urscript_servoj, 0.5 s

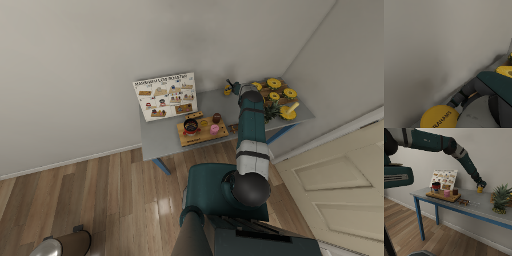R joints 6 81 51 -2 52, 867 -55 929, 43 43 -79, 70 -71 0, 33, tips 15 14 124, 15 80 125, 6 44 70. Torso joints 788. Base. Camera 6 179 1722, 48 5 -87, 10 -100 0
servoj([0.1120, 1.4052, 0.8846, -0.0321, 0.9130])
rq_move(167)
set_thumb([0.015, 0.014, 0.124])
set_index([0.015, 0.080, 0.125])
set_middle([0.006, 0.044, 0.070])
set_torso([0.788])
set_base([0.000, 0.000, 0.0000])

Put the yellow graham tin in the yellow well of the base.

servoj([0.0547, 1.1878, 1.2011, -0.1305, 0.9121])
rq_move(206)
set_thumb([0.016, 0.034, 0.121])
set_index([0.017, 0.059, 0.122])
set_middle([0.006, 0.044, 0.065])
